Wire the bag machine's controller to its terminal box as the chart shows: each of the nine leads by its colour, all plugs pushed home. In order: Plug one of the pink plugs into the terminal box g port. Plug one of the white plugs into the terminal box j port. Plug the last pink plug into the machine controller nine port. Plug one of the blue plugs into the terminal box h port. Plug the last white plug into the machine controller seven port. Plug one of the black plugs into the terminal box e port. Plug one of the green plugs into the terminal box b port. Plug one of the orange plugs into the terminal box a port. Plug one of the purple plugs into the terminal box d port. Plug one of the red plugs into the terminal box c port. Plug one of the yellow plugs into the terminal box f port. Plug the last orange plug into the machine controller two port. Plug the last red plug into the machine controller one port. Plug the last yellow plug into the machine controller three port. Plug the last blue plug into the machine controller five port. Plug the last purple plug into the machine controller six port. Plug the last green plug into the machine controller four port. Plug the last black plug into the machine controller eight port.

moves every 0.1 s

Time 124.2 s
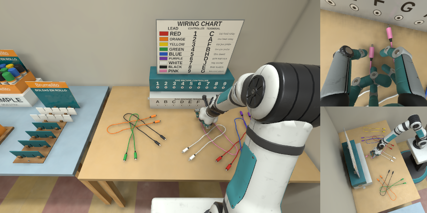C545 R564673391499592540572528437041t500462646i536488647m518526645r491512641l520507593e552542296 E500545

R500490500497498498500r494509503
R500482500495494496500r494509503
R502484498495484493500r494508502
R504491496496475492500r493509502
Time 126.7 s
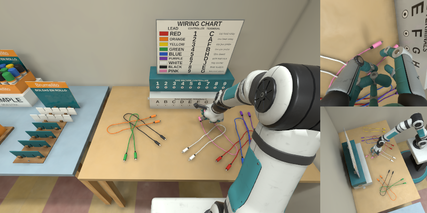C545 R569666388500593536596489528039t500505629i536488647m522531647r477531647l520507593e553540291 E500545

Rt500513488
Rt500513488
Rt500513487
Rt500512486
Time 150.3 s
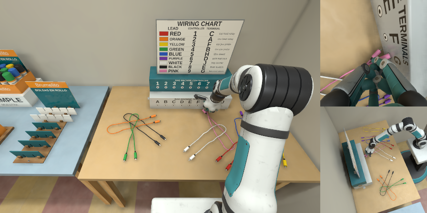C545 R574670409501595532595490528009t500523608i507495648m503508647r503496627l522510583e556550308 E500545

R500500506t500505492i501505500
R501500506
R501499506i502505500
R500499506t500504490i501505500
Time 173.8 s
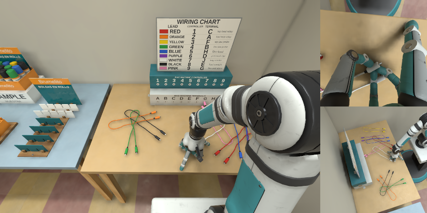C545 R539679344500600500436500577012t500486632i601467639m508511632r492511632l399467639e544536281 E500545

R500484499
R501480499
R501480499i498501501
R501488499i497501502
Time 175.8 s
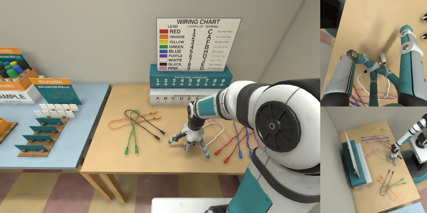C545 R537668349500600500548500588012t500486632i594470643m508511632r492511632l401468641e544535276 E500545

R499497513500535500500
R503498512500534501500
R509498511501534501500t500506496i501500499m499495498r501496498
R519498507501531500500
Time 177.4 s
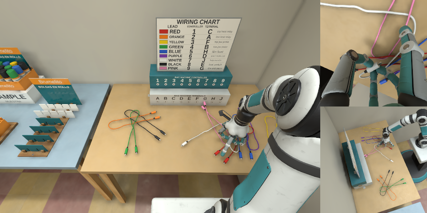C545 R590668355499600500595501468012t500486632i593470644m508511632r492511632l401468641e559539287 E500545

R522500551
R518500552
R518499551
R517499547
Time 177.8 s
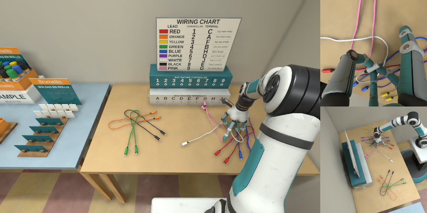C545 R601668379500600500594500466012t500486632i593470644m508511632r492511632l401468641e566548303 E500545

R515499540
R511499530
R507499520
R503498510
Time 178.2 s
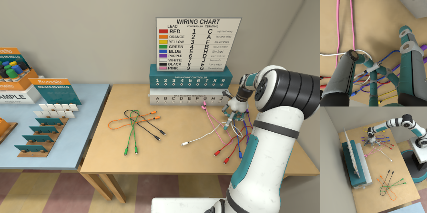C545 R606669393500600500594500466012t500486632i593470644m508511632r492511632l401468641e570556312 E500545

hold
hold
hold
hold
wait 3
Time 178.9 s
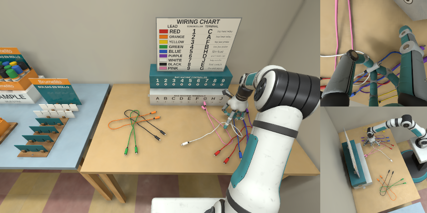C545 R606668394500600500594500466012t500486632i593470644m508511632r492511632l401468641e570556312 E500545

R504508501i499501500m498496497r500495498
R507516502
R507522503
R506521502i498501501m499495497
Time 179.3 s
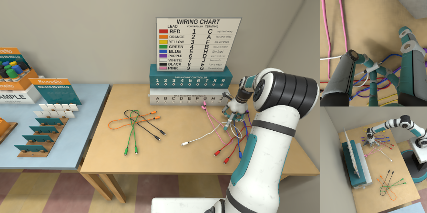C545 R608674395500600500594500466012t500486632i591471644m508511632r491511633l401468641e572560315 E500545

R503518500
R501512499
R500507498
hold
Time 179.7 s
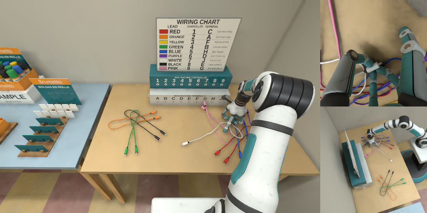C545 R609679396500600502594501466012t500486632i591470644m508511632r491511632l401468640e573562317 E500545

hold
hold
Rt500503498i499500500m500497499r501498499l499500499
Rt500499500i501500500m500499500r500499500l501500500
Ri501500500m500501500r500501500l500500501
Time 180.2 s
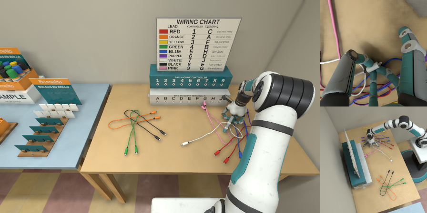C545 R609679396499600502594501466013t500485633i591470644m508511633r491511633l401467640e573562317 E500545

Ri500500501m501501500r499501500
Rt500500499i498501501
Rt500499499i498501501m502501499r499501499l499500500
Rt500495499i500501500m504504499r497504499l498500499
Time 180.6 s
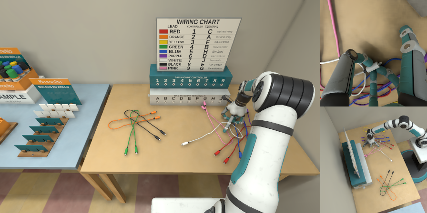C545 R609679396499600502594501466015t500484633i593470643m508513633r491512633l400467639e573562317 E500545

Rt500491500i509498495m506507500r496506500l494498496
Rt500493500i512496492m505506500l493498494
Rt500497501i512496492m503503501r498504501
Ri510497492l490497491
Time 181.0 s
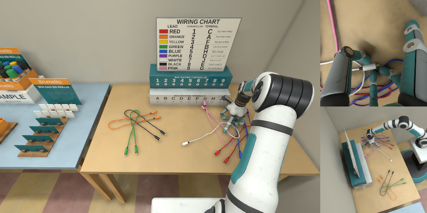C545 R609680396500600501594501466029t500476632i604466637m513518632r488517632l394465636e573562317 E500545

Rt500501500i514495487r499502501l490497491
Ri508497493r498503501
Ri504499497l497499497
Rm501501502r498503502l501500501
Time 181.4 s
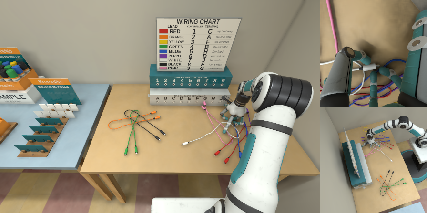C545 R609680396500600501594500466029t500477633i615463627m513518632r487518631l385463627e573562318 E500545

Ri498501502r498503502
hold
R500494499t500501500m501500501r499501501
R500483498t500504498i498500502m499498499r501498499l502501501
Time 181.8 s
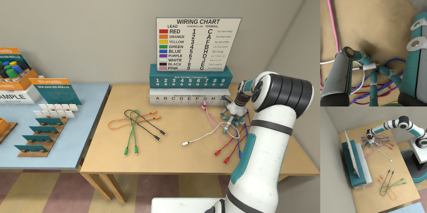C545 R609679396500600500594500466030t500477632i613464629m513518633r486519633l387463629e573562317 E500545

R499472496t500501500i500499500m500499500r500499500l500501500
R497466491t500503498i497501502m498497498r502497498l501501501
R496468488t500499501i501500499m500500501r500500501l498499499
R496476489i501500499
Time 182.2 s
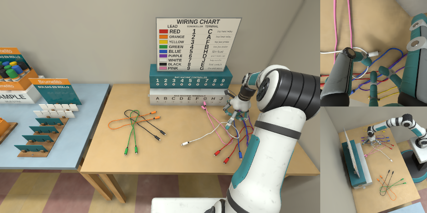C545 R608665392500600501594500466026t500479632i611464630m512516632r488517632l387463629e570555311 E500545

R497486492
hold
Rl499500499
hold
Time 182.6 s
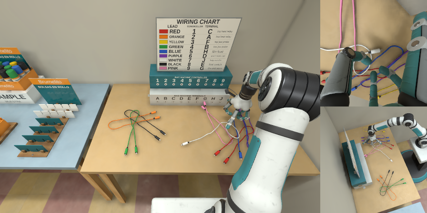C545 R607663391500600500594500466027t500478632i613463629m513517633r487518633l389464631e569553309 E500545

hold
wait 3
R500507501500505500500
R500515503500511500500
R499521505500515500500
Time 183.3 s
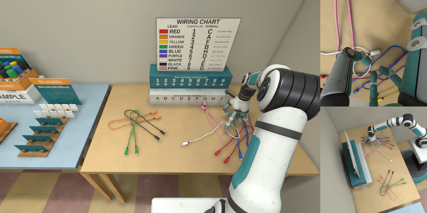C545 R607667392500600500591500459027t500478632i613463629m513517633r487518633l389464631e570555311 E500545

R499522506500516500500
R500523505500513500500
R500523503500509500500
R500518501
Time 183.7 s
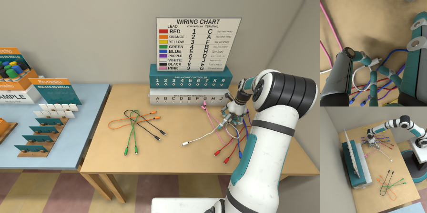C545 R607677394500600499581500441027t500478632i613463629m513517633r487518633l389464631e572560316 E500545

R500512499501501500500
R500506499
hold
R499501499
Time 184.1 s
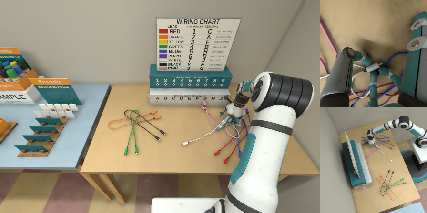C545 R607681395500600500580500441027t500478632i613463629m512517632r487518633l389464631e572561317 E500545

Rm501501501
Rt500501500m499499501r501498500
Rt500505500m498497501r503496500
hold
Rt500505500m497496500r503496500
Rt500505500m497496500r503496500
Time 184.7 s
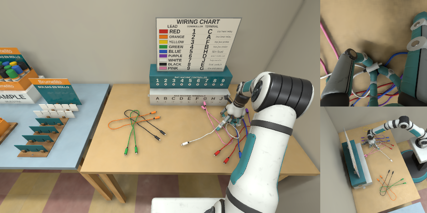C545 R607681395500600500580500441019t500483632i613463629m511515633r490514633l389464631e572561317 E500545

Rt500505500m497496500r503496500
Rt500500501m499498500r503496500
Rt500501499m499499499r501499499
Rt500504497i498501502m498496497r502497497l499500499
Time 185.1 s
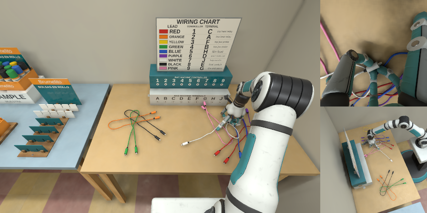C545 R607680395500600500580500441014t500485633i613463629m510513633r492511634l389464631e572561317 E500545

Rt500507496i494502505m496495497r503495496l502501502
R499500498t500508495m496494496r503495495l506502505
Ri494502505r503495496l507502506
Ri494502505l507502506
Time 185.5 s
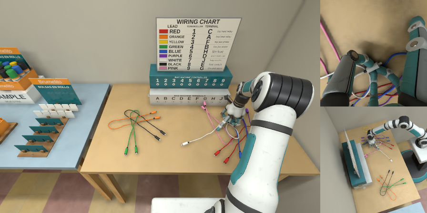C545 R607681394500600500580500441012t500486633i607465634m508512632r493511632l393465634e572561317 E500545

Ri494502505l506502505
Ri494502504l506502505
R500500499i494502504
R500497499i494502504l506502504
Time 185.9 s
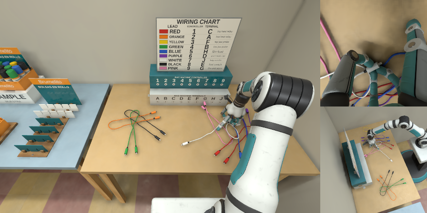C545 R607680395500600500580501441011t500487633i603467637m508512632r493511632l395466636e572561317 E500545

R500493499i494502504
R500489499i493502504
R500487499i493502504l505501503
R500491499i493502504l506502503
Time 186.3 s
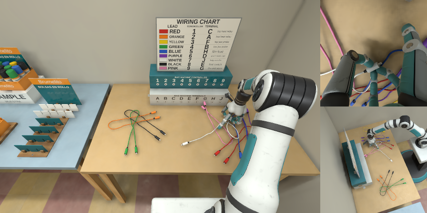C545 R607676394500600500581500441011t500486633i595469642m508512632r493511632l402468641e572560315 E500545

R500496499i493502503l506502503
hold
Ri497501502l505501502
R500500500
R503502507
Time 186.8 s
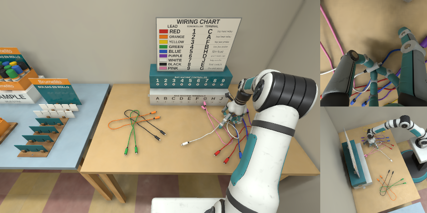C545 R607676395500600500581500441011t500486633i590471645m508512632r493511632l409470644e572560315 E500545

R505505514
R504509511
R501511503
R500508499
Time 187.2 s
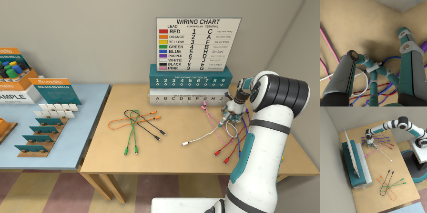C545 R609679399500600501581501441011t500486633i590471645m508512632r493511632l408470643e573564319 E500545

hold
hold
Rt500506496i500500499
Rt500502497i503499498m499498498r500498498l497499499
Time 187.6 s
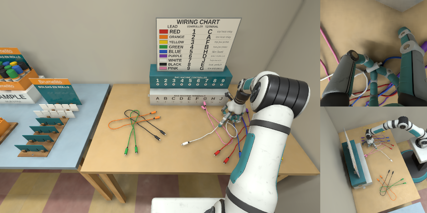C545 R609679400499600501581502441011t500486633i590470645m508512632r493511632l408470643e573564319 E500545

Rt500496499i514496492m503503500r496503500l492497495
Rt500491500i520494487m505506500r494507500l487496492
R499505498t500491501i512496492m506507501r494508501l489496493
Ri509497493m504505501r496506501l489496492
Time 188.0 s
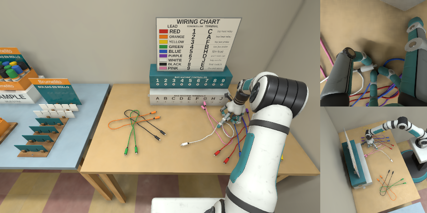C545 R609680399499600500581501441026t500478633i607465634m512516631r488517632l395466636e573565319 E500545

Rt500498500i508497493l491497493
Ri506498495m502503502l489496490
Rm502503503l495498495
Rm502503503l499500499
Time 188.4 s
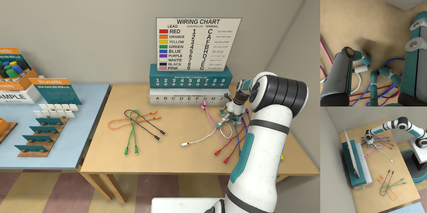C545 R609680399500600500581500441029t500477633i613463629m513517631r486519633l386463628e573564319 E500545

Rm502504503
hold
Rm502504503
hold
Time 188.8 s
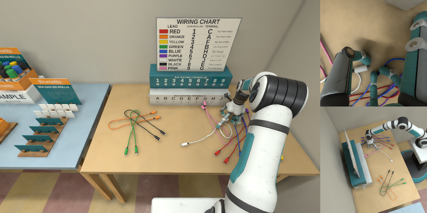C545 R609680399500600500581500441030t500477633i613463629m513518632r486519633l387463629e573564319 E500545

R500494499t500501499m501501501r500499499
R500482499t500503498i498501501m499499499r502497498l503501502
R499471497t500501499i499500500m499499499r501499499l501500501
R495466492t500503499i498501501m497497498r502497499l503501503
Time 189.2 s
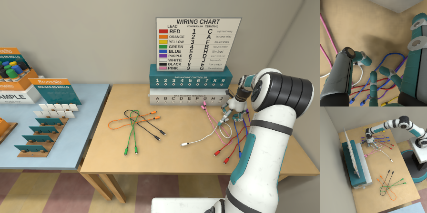C545 R608672398500600500581500441027t500479631i611464630m513518632r488517632l388464630e572561317 E500545

R493469490t500505497i495502504m496495497r503496497l504501504
R493477490t500506497m496494497r504495497l506502505
R496486493t500498502i501500500m501501502r499501502l498499498
R498494497i503499498
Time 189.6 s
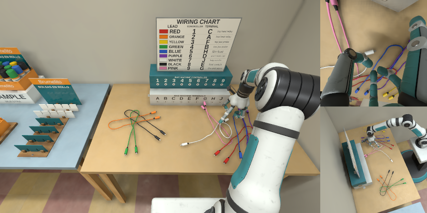C545 R606663395500600501581500441020t500482630i609465632m510514631r490514631l391465633e569555311 E500545

Ri504498497m503504503r497504503
Ri503499498
hold
hold
hold
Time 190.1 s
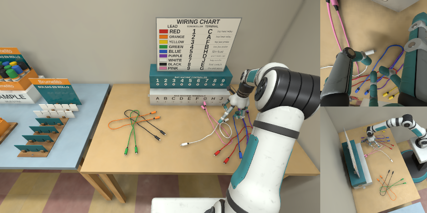C545 R606663395500600500581500441027t500479632i611464631m513517633r487518633l388463630e569555311 E500545

hold
Rt500483507i505498495m501502504r499501504
Ri493502506m504505505r493510506l512504510
Ri490503508m504505505r493510506l513504510
Ri487504511m504505504r492511505l513504510
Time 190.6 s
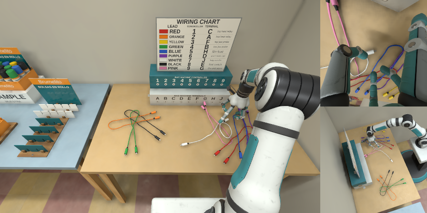C545 R606663395500600500581500441046t500463639i608465634m515521637r483524638l395466636e569555311 E500545

Ri487504510m503504504r493510504l514505509
Rt500499500i486505509m503504504r495507504l514505508
Ri486505508m502504503r496506503l514505508
Rt500498501i486505508m503504503r497504503l515505507
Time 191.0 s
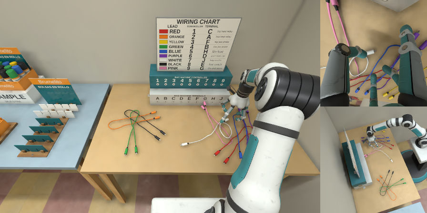C545 R606663395500600500581500441058t500462639i592470645m519526642r476533643l411471646e569555311 E500545

Rt500496504i485505506m502503503r497504503l515505506
Rt500494505i485505506m502503503r497504502l515505505
Rt500492505i485505505m502503503r497504502l516505504
Rt500493504i486504504l516505503
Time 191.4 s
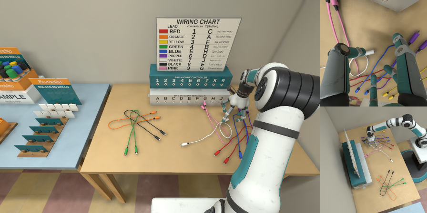C545 R606663395500600500581500441069t500455644i576476652m521530645r473538645l428477652e569555311 E500545

Ri489503502m501502501l516505503
Ri492502501m501501501l516505502
Ri495502500l516505501
R499499499i494502500l516505500
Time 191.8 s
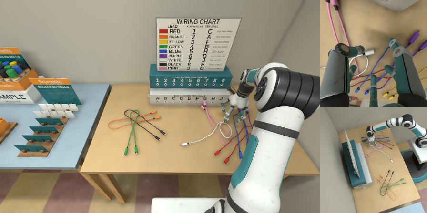C545 R606663395500600500581500441075t500451647i564479654m523532647r471539646l446483655e569555311 E500545

Ri494502500l516505499
Ri494502500l516505498
Ri494502500l515505497
Ri495502499l515505497
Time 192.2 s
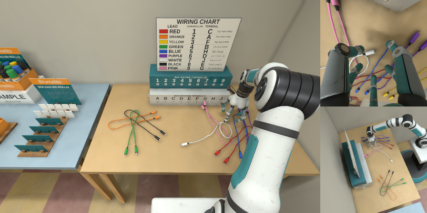C545 R606663395500600500581500441076t500451647i557481654m523532647r471539646l465489653e569555311 E500545

R497500496502501498500i495502499l515505496
R492501490504503494500i496501499l515505495
R488500486506504490500i495502499l514505494
R488501485507504489500i495501499l514505494
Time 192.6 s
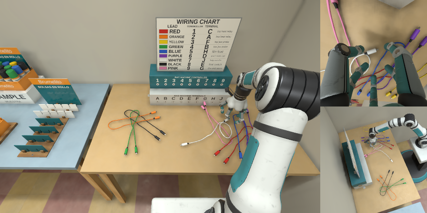C545 R603664392508600505578497438076t500451647i551483653m523532647r471539646l482494648e565550306 E500545

R487502485507504489500i495502499l514504493
R488502485507505489500i496501498l513504492
R488502486506504490500i496501498l513504492
R489502487505504491500i496501498l512504491
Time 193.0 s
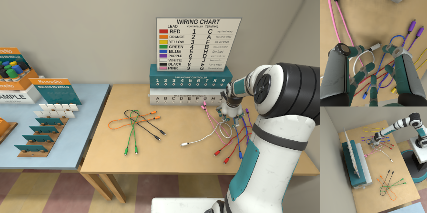C545 R598665386525596514573491432076t500451647i545485651m523532647r471539646l497499640e558544299 E500545

R492501491504503493500i495502498l512504490
R496500496i495502498l511504490
Ri495502498l510503489
Ri496501498l510503489
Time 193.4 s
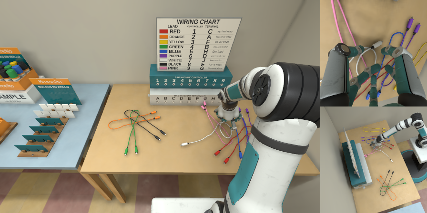C545 R596666384531593517570489430076t500451647i540487649m523532647r471539646l510503629e556543297 E500545

Ri497501498l509503488
Rl507502490
Rl504501492
Rl502501494
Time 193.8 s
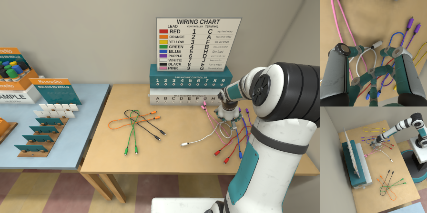C545 R596666384531593517570489430076t500451647i537488647m523532647r471539646l519506616e556543297 E500545

Rl501501494
Rl501501494
Rt500515501l501500494
Rt500509504l501500494
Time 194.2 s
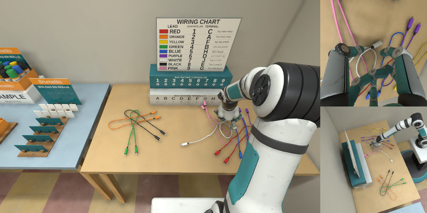C545 R596666384531594517570489430074t500453647i537488647m523532647r471539646l521507609e556543297 E500545

Rt500513502l501500495
Rt500523493l500500495
Rt500528488l500500495
Rt500526488l500500495
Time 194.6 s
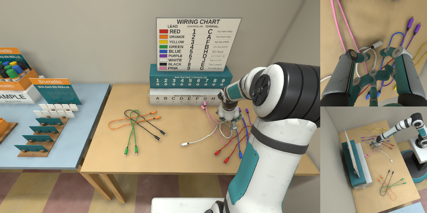C545 R596666384531594517570489430057t500479644i537488647m523532647r471539646l521507603e556543297 E500545

Rt500520489l500500495
Rt500517490l500500495
Rt500516490l499500495
Rt500515490l499500495
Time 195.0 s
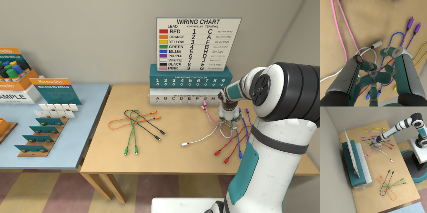C545 R596666384531594517570489430044t500502631i537488647m523532647r471539646l521507597e556543297 E500545

Rt500514489
Rt500513488
Rt500513487l500499500
Rt500513487
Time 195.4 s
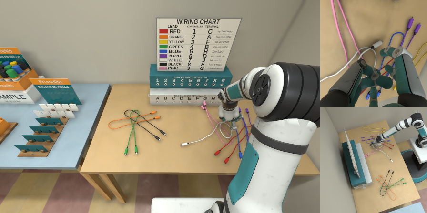C545 R596666384531594517570489430052t500514623i537488647m523532647r471539646l520509590e556543297 E500545

Rt500512486
Rt500512483
Rt500509481
hold
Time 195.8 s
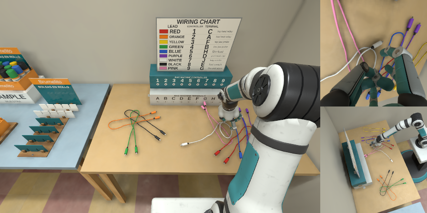C545 R596666384531594517570489430056t500520616i537488647m523532647r471539646l521510588e556543297 E500545

Rr504494502
Rr504495502
Rt500507486r507491499
Rr509488497
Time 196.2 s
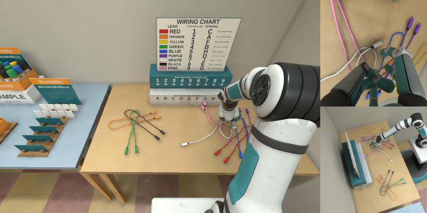C545 R596666384531594517570489430053t500522612i537488647m523532647r475535648l521510586e556543297 E500545

Rr509488496
Rr508488495
Rr508489495
Rr508489494
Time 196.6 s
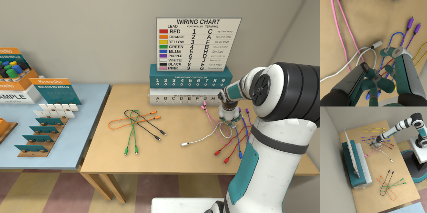C545 R596666384531594517570489430042t500522612i537488647m523532647r485521642l521510586e556543297 E500545

Rr508489493
Rr507490493
Rr507490492
Rr507491492
